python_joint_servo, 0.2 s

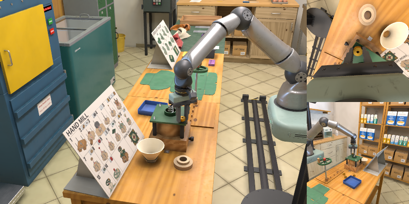R joints -4 44 42 88 -32 61 -74, 533 300 165, 0 0 -100, 78 62 0, 27. Torso joints 575. Base. Camera 382 1473 851, 20 -87 -46, -98 -22 -2
arm.servo_j([-0.075, 0.776, 0.728, 1.529, -0.566, 1.057, -1.299])
arm.gripper.move(0.027)
torso.move(0.575)
base.move(0.000, 0.000, 0.000)

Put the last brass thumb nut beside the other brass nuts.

arm.servo_j([-0.011, 0.823, 0.842, 1.531, -0.666, 1.093, -1.679])
arm.gripper.move(0.000)
torso.move(0.577)
